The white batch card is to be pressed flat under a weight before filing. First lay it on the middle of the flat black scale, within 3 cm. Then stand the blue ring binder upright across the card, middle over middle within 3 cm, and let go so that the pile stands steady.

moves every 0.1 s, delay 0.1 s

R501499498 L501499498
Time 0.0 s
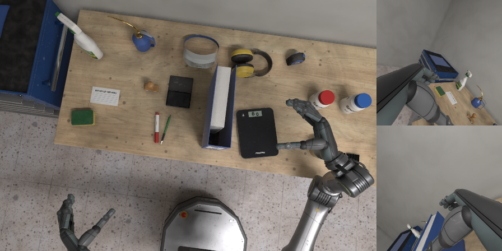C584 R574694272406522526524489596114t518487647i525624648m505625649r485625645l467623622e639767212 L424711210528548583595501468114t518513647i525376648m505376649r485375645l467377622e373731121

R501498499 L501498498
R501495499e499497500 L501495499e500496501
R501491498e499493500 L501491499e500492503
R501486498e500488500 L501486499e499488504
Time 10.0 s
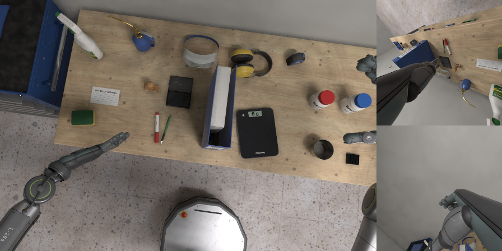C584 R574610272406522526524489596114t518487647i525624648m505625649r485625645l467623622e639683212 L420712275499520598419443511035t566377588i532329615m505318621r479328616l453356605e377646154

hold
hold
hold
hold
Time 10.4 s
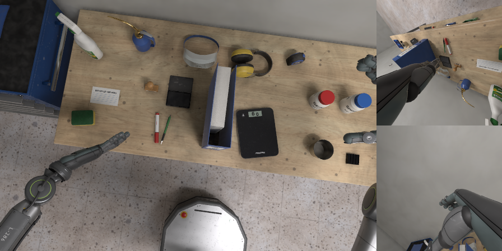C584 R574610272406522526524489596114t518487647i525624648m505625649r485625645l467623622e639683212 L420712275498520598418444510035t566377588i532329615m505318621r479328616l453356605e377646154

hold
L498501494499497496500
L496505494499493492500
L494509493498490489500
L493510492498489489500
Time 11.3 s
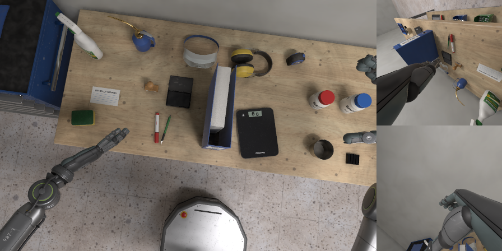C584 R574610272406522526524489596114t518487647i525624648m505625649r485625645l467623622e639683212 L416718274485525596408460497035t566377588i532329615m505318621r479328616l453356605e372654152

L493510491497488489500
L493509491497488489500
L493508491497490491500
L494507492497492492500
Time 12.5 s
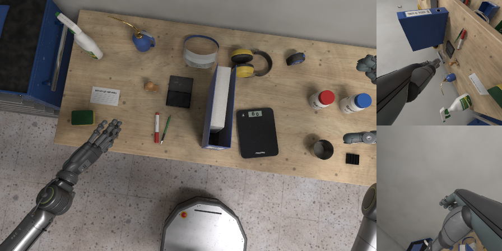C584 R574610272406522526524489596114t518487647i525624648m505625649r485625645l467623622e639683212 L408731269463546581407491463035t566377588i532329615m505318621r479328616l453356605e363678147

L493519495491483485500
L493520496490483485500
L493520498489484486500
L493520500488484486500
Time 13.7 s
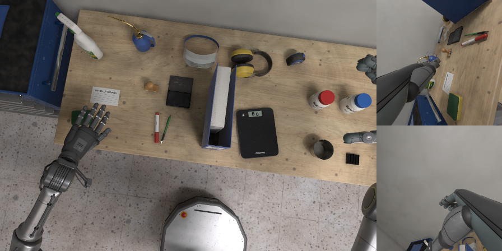C584 R574610272406522526524489596114t518487647i525624648m505625649r485625645l467623622e639683212 L401754271464589528442502419035t566377588i532329615m505318621r479328616l453356604e366723161

L497517510484486488500
L498517510484486488500
L498517510484486489500
L499517511484486489500
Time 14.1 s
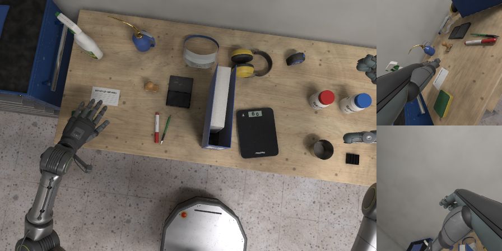C584 R574610272406522526524489596114t518487647i525624648m505625649r485625645l467623622e639683212 L401761274475597505456494410035t566377588i532329615m505318621r479328616l453356604e373732172

L499517511484486490500
L499517511484486490500
L498516510485486491500
L499514508487488492500
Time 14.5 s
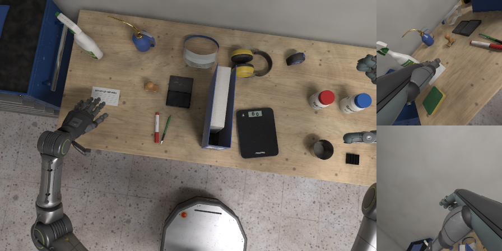C584 R574610272406522526524489596114t518487647i525624648m505625649r485625645l467623622e639683212 L400767277488598484469481407035t566377588i532329615m505318621r479328616l453356604e382738183

L500510506491491494500
L500505503495495497500
hold
hold
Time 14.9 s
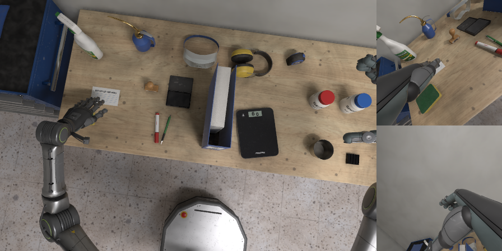C584 R574610272406522526524489596114t518487647i525624648m505625649r485625645l467623622e639683212 L400771279497596472477473407035t566377588i532329615m505318621r479328616l453356604e387739190

hold
hold
L501499499500500500500
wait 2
L503508506
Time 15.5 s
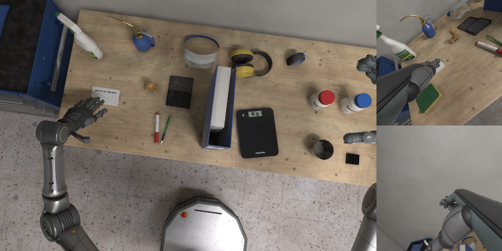C584 R574610272406522526524489596114t518487647i525624648m505625649r485625645l467623622e639683212 L400771279497596472477472407035t566377588i532329615m505318621r479328616l453356604e388739190

L504518513
L506528520
L507532522
L506531517
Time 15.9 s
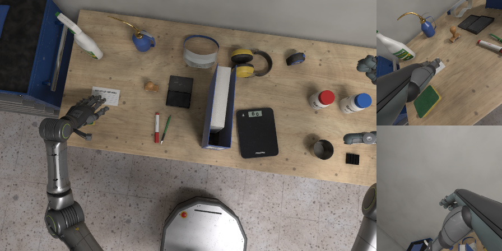C584 R574610272406522526524489596114t518487647i525624648m505625649r485625645l467623622e639683212 L401776282498596472477472407035t566377588i532329615m505318621r479328616l453356604e392742193

L505527511
L502523504
L503520499
L511513493
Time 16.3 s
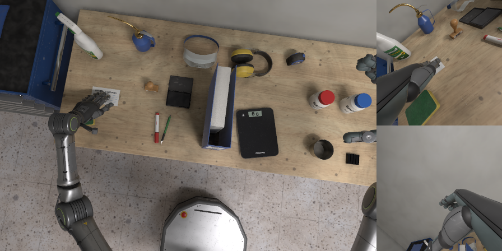C584 R574610272406522526524489596114t518487647i525624648m505625649r485625645l467623622e639683212 L403786287498596472477472407035t566377588i532329615m505318621r479328616l453355604e397746197

L523506488m500501501
L534504483
L541502479m503502503
L543501477m503502503l499498497
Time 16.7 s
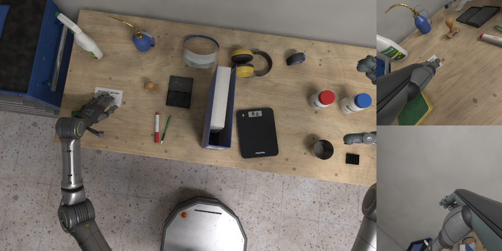C584 R574610272406522526524489596114t518487647i525624648m505625649r485625645l467623622e639683212 L408789285497597474478474406037t566377588i532329615m503315617r479328616l453355604e398751194

L543501474m504502504
L539500469m503504506
L532500463m503505507
L521500457m503507509
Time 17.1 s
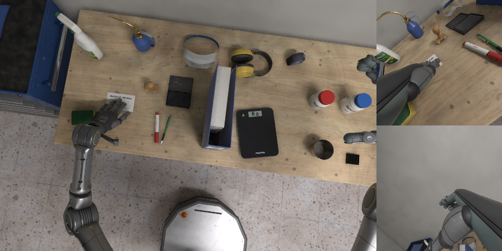C584 R574610272406522526524489596114t518487647i525624648m505625649r485625645l467623622e639683212 L422789278497597475478475406038t566377588i532329615m505313616r479328616l453356604e399758189

L511501452m503507508
L502501449m502508508
L496501449m501508508
L494501449m500506506
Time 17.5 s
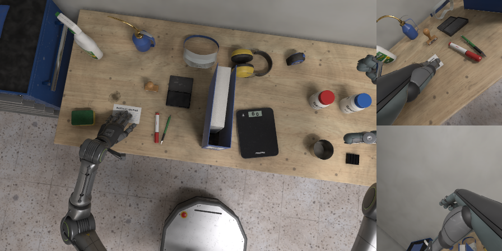C584 R574610272406522526524489596114t518487647i525624648m505625649r485625645l467623622e639683212 L427789264497597475477475406036t566377588i532329615m507316619r479328616l453356605e393761179

L493502449
L493502448m499505506
L493501448
L493501448m499507507
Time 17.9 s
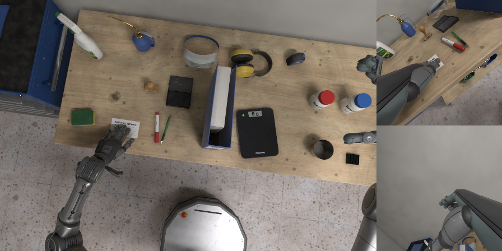C584 R574610272406522526524489596114t518487647i525624648m505625649r485625645l467623622e639683212 L425789248497597475477475406036t566377588i532329615m507316619r479328616l453356605e383756165

L493501449m499507508
L494501454m499507508
L495501461m499507508
L496501473m499508509
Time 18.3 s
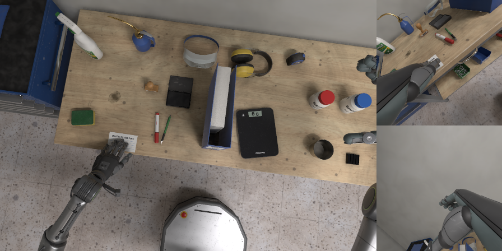C584 R574610272406522526524489596114t518487647i525624648m505625649r485625645l467623622e639683212 L423789232497597475477475406036t566377588i532329615m505316619r479328616l453356605e372746151

hold
Lm500509509
hold
Lm500509509
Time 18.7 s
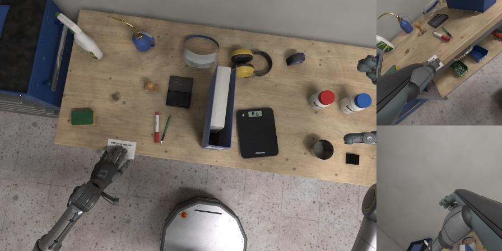C584 R574610272406522526524489596114t518487647i525624648m505625649r485625645l467623622e639683212 L422789226498597475477476406036t566377588i532329615m505316620r479328616l453356605e368740145

Lm500509509
L499496496m500509510
L500487497499500500500
L500484499504499500500m501509510
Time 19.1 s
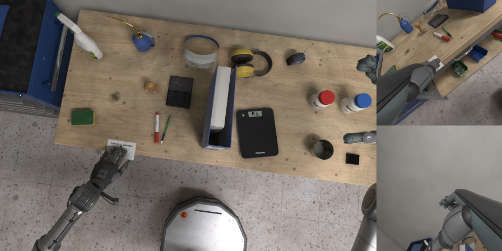C584 R574610272406522526524489596114t518487647i525624648m505625649r485625645l467623622e639683212 L422788226498597475477475406035t566377588i532329615m505319623r479328616l453356605e368739145

L500488501511498499500m501505505
L501495502517498497500m500496496
L502500503521497496500m500492492
L503502503522498496500m500492492
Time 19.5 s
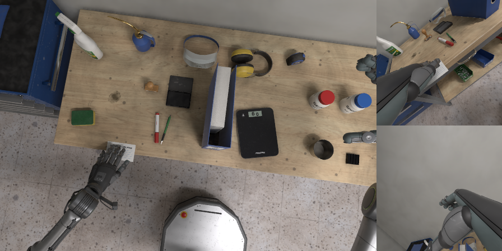C584 R574610272406522526524489596114t518487647i525624648m505625649r485625645l467623622e639683212 L422785228500599488479488403033t566377588i532329615m505323628r479328616l453356605e364731142

L503504503523498496500
L503504503524498496500
L504505503524498496500
L504505503524498496500
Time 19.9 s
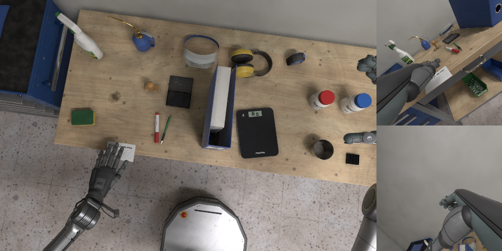C584 R574610272406522526524489596114t518487647i525624648m505625649r485625645l467623622e639683212 L423787231504599514481515403036t566377588i532329615m505317622r479328616l453356604e363729131

L503506503524497497500
L503506503523497497500
L502506503523497497500
L502506503520498497500
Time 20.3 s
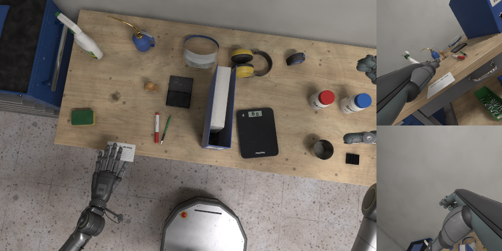C584 R574610272406522526524489596114t518487647i525624648m505625649r485625645l467623622e639683212 L424789233507591540485541410036t566377588i532329615m505317622r479328616l453356604e367741119

L502505502516498498500
L502503501511499498500
L501502500506499499500
hold
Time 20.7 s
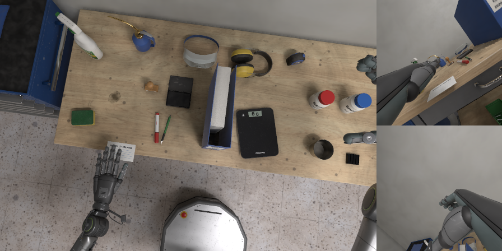C584 R574610272406522526524489596114t518487647i525624648m505625649r485625645l467623622e639683212 L424790235508583555488556418036t566377588i532329615m505317622r479328616l453356604e374753110

L501499499
hold
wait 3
L501497498
hold
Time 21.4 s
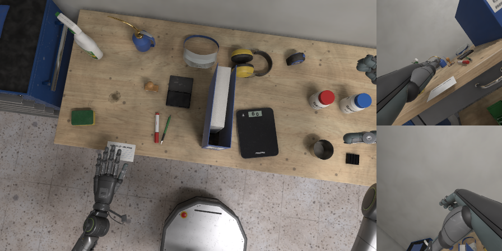C584 R574610272406522526524489596114t518487647i525624648m505625649r485625645l467623622e639683212 L424790235508582557488557419036t566377588i532329615m505317622r479328616l453356604e375755109

hold
hold
Ll500500499
Lt511507504i499505506m500502502
Lt526534522i497516516m499512511r501506506
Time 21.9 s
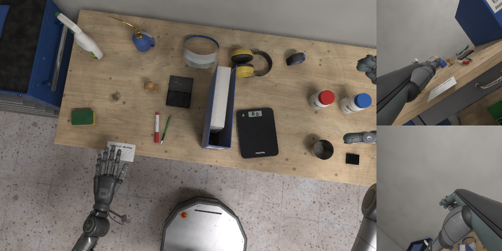C584 R574610272406522526524489596114t518487647i525624648m505625649r485625645l467623622e639683212 L425790235508582556488557419036t566377588i532329615m505317622r479328616l453357606e375754109

Lt519569543i495532526m499529521r503516515l503502502
Lt482598555i495533524m499542523r505533523l508509509
Lt433599540i496530517m500536515r504533520l510511510
Lt434570518m500525507l509513510
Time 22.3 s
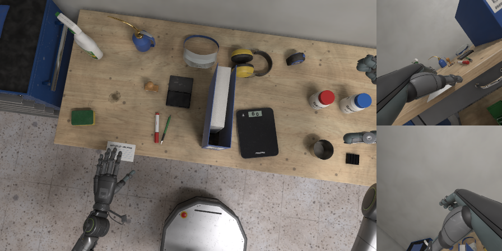C584 R574610272406522526524489596114t518487647i525624648m505625649r485625645l467623622e639683212 L425790235508582556488557419082t578457640i526363643m504354645r483352636l459365614e375754109

Lt461537501i499509504m500515502r502517506l506509507
Lt490517496m500510501r501510503
Lt493504499i500504501m500506500r501508502l501503502
L501498499t494498500i500501500m500503500r500504500l501502501
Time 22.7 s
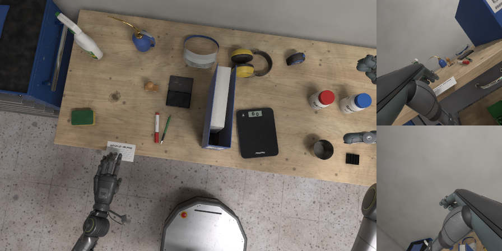C584 R574610272406522526524489596114t518487647i525624648m505625649r485625645l467623622e639683212 L424790235508582556488557419114t524511648i525377649m505375649r485374644l466378623e375754109

L501498500t495496501i500501500r500501500
L501498501501500500500i500499499m500504500r500504500l500501501
L501498502t499496501i500497499m500501500r500506500l500501501
L501498503t499500500i500495499m500501500r500501500
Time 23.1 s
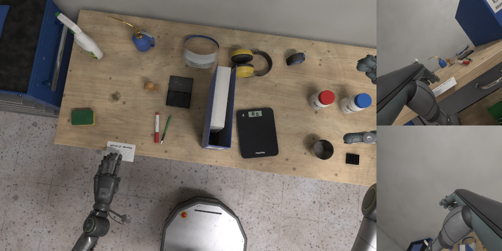C584 R574610272406522526524489596114t518487647i525624648m505625649r485625645l467623622e639683212 L425790236508582557488557419109t518508648i525384651m505378649r485378645l467381625e375754109

L501498503501500500500t500497499i500497498m500503500r500502500l500502501
L501499503502500500500i500500499m500505500r500504500l500502501
L501500503t500497499m500505500l500502501
L501500503502500500500t500496500i500504500m500505500r500505500l500502501
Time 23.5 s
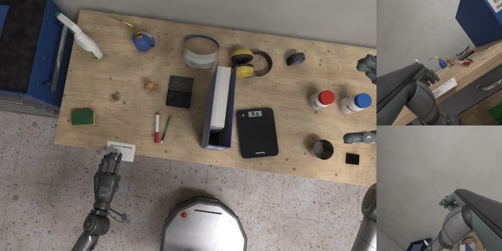C584 R574610272406522526524489596114t518487647i525624648m505625649r485625645l467623622e639683212 L425789237509581558488559420105t518504648i525383649m505382649r485383645l467384626e376756110

L501500504502500500500t500495500m500505500r500505500l500503501
L501500504502500500500t500494500i500504499m500505500r500505500l500503501
L501500505502500500500t500495500i500503500m500505500r500505500l500503501
L501501504502500500500t500496500i500504500m500505500r500505500l500503501
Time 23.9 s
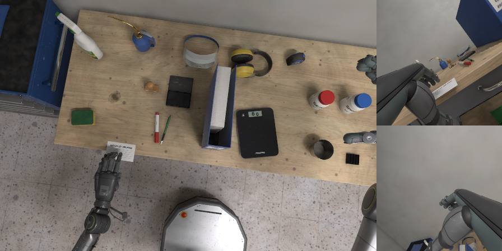C584 R574610272406522526524489596114t518487647i525624648m505625649r485625645l467623622e639683212 L425790239509580559489560421093t518498648i525387649m505388649r485389645l467388628e377758110

L501501504502500500500t500496500i500506500m500505500r500505500l500504502
L501501504503500500500t500495500i501504500m500505500r500504500l500504502
L501501504t500495500i501504500m500505500r500504500l500504501
L501501504503500499500t500495500i500505500m500505500r500504500l500504501
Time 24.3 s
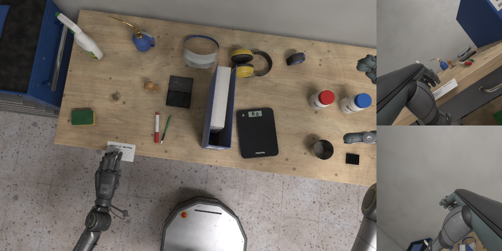C584 R574610272406522526524489596114t518487647i525624648m505625649r485625645l467623622e639683212 L425791241509578562488562423082t518493648i525393649m505394649r485395644l467392629e379761111

L501501505503500499500t500496500m500505500r500504500l500503500
L501501505t500496500i500505500m500505500r500504500l499500499
L501501505503500500500t500496500i500505500m500505500r500504500l499498498
L501501504t500496500i500505500m500505500r500504500
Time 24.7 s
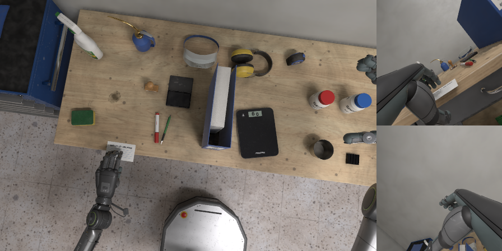C584 R574610272406522526524489596114t518487647i525624648m505625649r485625645l467623622e639683212 L425791243509577564489564424071t518488648i525399649m505400649r485400644l468401632e381764111

L501501504503500500500t500495500i500505500m500504500r500505500l499499498
L501501504i500505500m500504500r500505500l500502499
L501501504503500500500i500501500m500501500r500506500l500506500
L501501504t500494500i500503500m500502500l500507500
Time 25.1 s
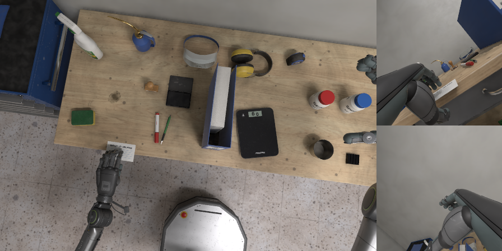C584 R574610272406522526524489596114t518487647i525624648m505625649r485625645l467623622e639683212 L425792245509575566489566426061t518483648i525405649m505405649r486405645l467400630e383767112

L501500504503500499500t500499500m500502500r500501500l500502500
L501500504t500496500i500505500m500505500r500503500l500503500
L501499504t500496500i500505500m500505500r500504500l500505500
L501500503502500500500i500505500m500505500r500505500l500506500
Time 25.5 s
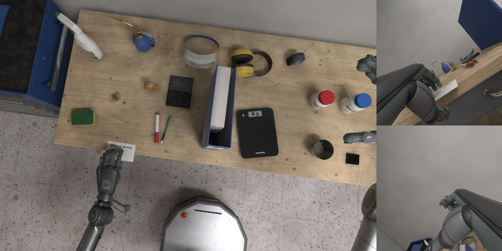C584 R574610272406522526524489596114t518487647i525624648m505625649r485625645l467623622e639683212 L426793247510573568489569428054t518480648i525408649m505409649r486409645l467406630e385769112

L501499503t500496500i500505500m500505500r500505500l500506500
L501499503502500500500t499497500i500505500m500505500r500505500l500505500
L501498503t499497500i500505500m500505500r500505500l500505500
L501498502t500496500i500505500m500505500r500504500l500504500
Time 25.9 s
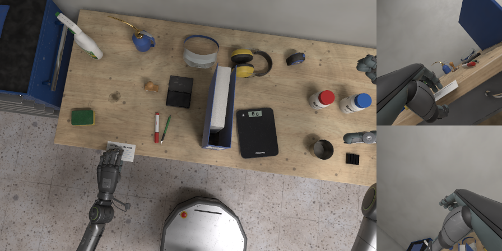C584 R574610272406522526524489596114t518487647i525624648m505625649r485625645l467623622e639683212 L426793248510572569489570429043t518475648i525415649m505415649r486416645l467413630e386770113

L500498502501500500500t500496500i500505500m500505500r500504500l500504500
L500498502t500496500i500505500m500505500r500504500l500504500
L501498502t500496500i500505500m500505500r500504500l500504500
L501498502501500500500t500496500i500505500m500504500r500504500l500504500
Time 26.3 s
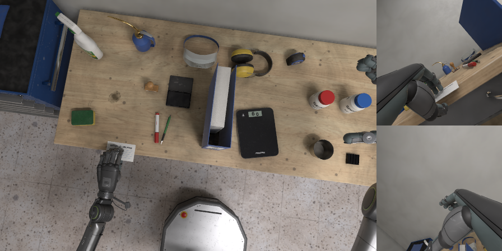C584 R574610272406522526524489596114t518487647i525624648m505625649r485625645l467623622e639683212 L426793249510571570490570430032t518471648i525421649m505421649r486421645l467418630e387771114

L501498502t500496500i500505500m500504500r500504500l500504500
Lt500495500i500504500m500504500r500504500l501504500
L501498501t500495500i500504500m500504500r500504500l501504500
L501498501t500495500i500504500m500504500r500504500l500504500
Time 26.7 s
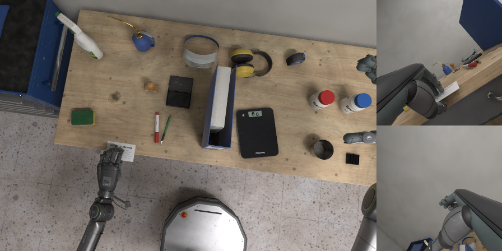C584 R574610272406522526524489596114t518487647i525624648m505625649r485625645l467623622e639683212 L426792250510570570490571430022t518466648i525427649m505426649r486426645l467423630e387772115

L501498502t500495500i500504500m500504500r499504500l500504500
Lt500495500i500504500m500505500r499504500l500504500
L500498501t500498499i500501499m500501499r500505500l500505500
L500498500t500495499i500503499m500501499r500505500l500504500
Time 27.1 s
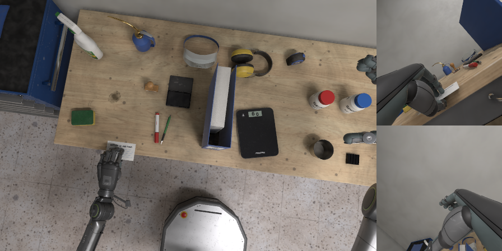C584 R574610272406522526524489596114t518487647i525624648m505625649r485625645l467623622e639683212 L426792251510570570489571430014t518462648i525430650m505429650r485431645l467428630e387772116

Lt500491497i500504498m500502498l500503500
Li500505499m500503499
Lt500492498i500506499m500504499r501502499l500501500
Li500506498r501503499l500501500
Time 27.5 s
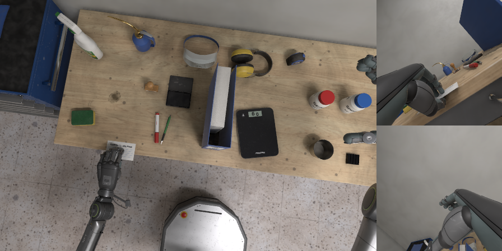C584 R574610272406522526524489596114t518487647i525624648m505625649r485625645l467623622e638683212 L426792251510570570489571431009t518457647i525431649m505430649r485434645l467432630e387772116

hold
hold
L500497499t501494498
L500489499
L500481499
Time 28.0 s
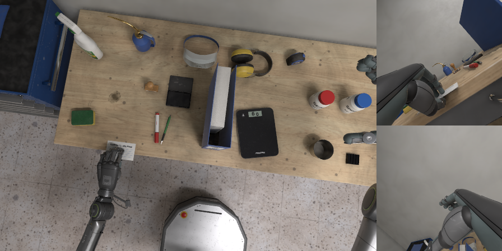C584 R574610272406522526524489596114t518487647i525624648m505625649r485625645l467623622e638683212 L426791252510570571489571431008t518457647i525432649m505430649r485435645l467433630e387772116

L500474498i499505499m500503499r500502499l500501500
L501467498m500501500r500502499
L501460498t500498500
L501458499t500498500i500503499r500499500l500501500
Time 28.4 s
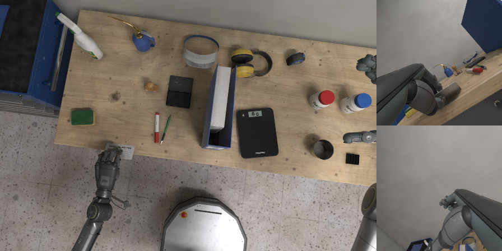C584 R574610272406522526524489596114t518487647i525624648m505625649r485625645l467623622e639683212 L426784252510571570490571430001t519454646i525435648m505434648r486437644l467434630e382766118

L501463499t500497500m500501500
L501473499i500504499l500501500
L501484499m500502500l501501500
Lt500496499l501502500
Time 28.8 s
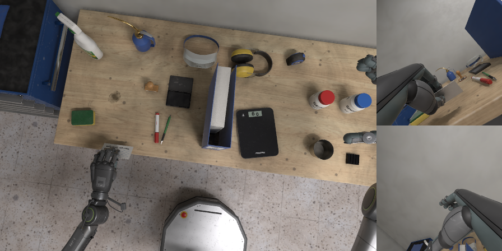C584 R574610272406522526524489596114t518487647i525624648m505625649r485625645l467623622e639683212 L426772252510571570490571430000t519453646i525436648m505434648r485435644l467435630e374754122

Li500504499
L500498498t500495499m500501500
Li500505499l500501500
Lm500502499
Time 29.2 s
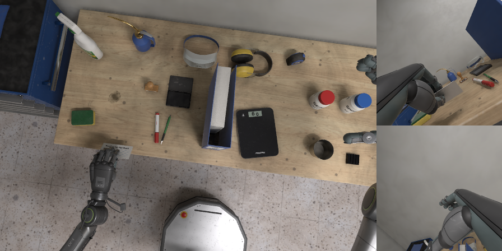C584 R574610272406522526524489596114t518487647i525624648m505625649r485625645l467623622e639683212 L426771252510571570490571430000t519453647i525436649m505435648r485435644l468436630e373753123

R502500497t500501500i500499500m500499500r500499500l500499501 L502498498t500495498i499506498l500502500
R502509494504498500500t500502501r500497500l500498501 L510496497500502499500t500494498m500503499
R501520490508496500500t500511503i500494502m500495500r500495500l500497502 L521493495501506498500m500502500
R502538485513494499500t500504501i500496501m500498500r500498500l500499500 L536489492502511497500
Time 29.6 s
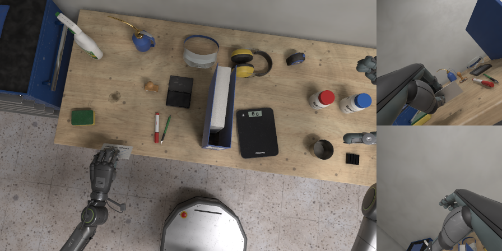C584 R574611272406522526524488596114t518488647i525623649m505624649r485624645l467622623e639684212 L427771251511571570490571430000t518453647i525437649m505436648r485435644l467438630e373753123

R503551481517491499500t500503500i500495500m500495500r500496500l500499501 L548485489502515495500
R503562478520489499500t500499499m500495500r500496500l500497501 L556482487502518494500
R503566475522488499500t500502499r500495500l500498501 L560481485503519493500
R501568473522488499500t500504500i500498499m500495500r500496500l500499501 L561479483504519492500
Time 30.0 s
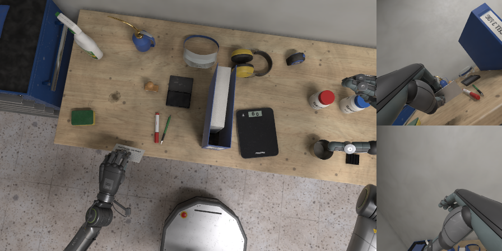C584 R575625267404519522516471594105t518494648i525616650m505619649r485619645l467618625e646703209 L441767249524568569483573434000t518453647i524437649m505437649r485435644l467438630e376758124

R499568471522489499500t500505501i500497501m500498500r500495500l500499501 L561477482504519491500
R498567469522489499500t500516501i500490501m500495500r500495500l500496502 L560476481505519491500
R498566468522490499500t500502500i500497500m500498500r500498500l500499501 L559475481505519490500
R498566468522490500500t500500499i500498499m500495500r500497500l500497501 L559476480505519490500
